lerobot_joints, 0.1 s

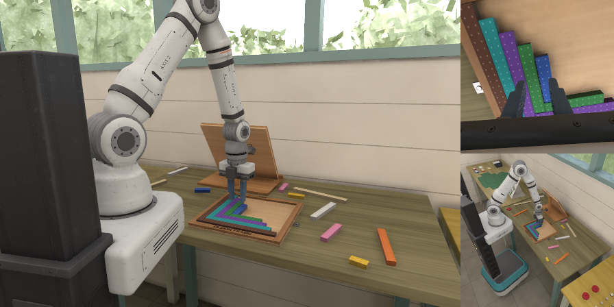R joints 32 34 130 0 16 -14, 391 -209 58, 0 0 -100, -32 -95 0, 32. Torso joints 565. Base. Camera -539 -412 440, 94 23 -24, 23 -97 -2
{"j1.pos": 32.3, "j2.pos": 34.0, "j3.pos": 130.2, "j4.pos": 0.1, "j5.pos": 16.0, "j6.pos": -14.0, "grip.pos": 29, "t1.pos": 565.3, "forward.pos": 0.0, "left.pos": 0.0, "turn_left.pos": 0.0}

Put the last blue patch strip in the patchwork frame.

{"j1.pos": 27.6, "j2.pos": 33.0, "j3.pos": 129.1, "j4.pos": 0.2, "j5.pos": 18.0, "j6.pos": -0.4, "grip.pos": 31, "t1.pos": 565.2, "forward.pos": 0.1, "left.pos": 0.0, "turn_left.pos": 0.0}
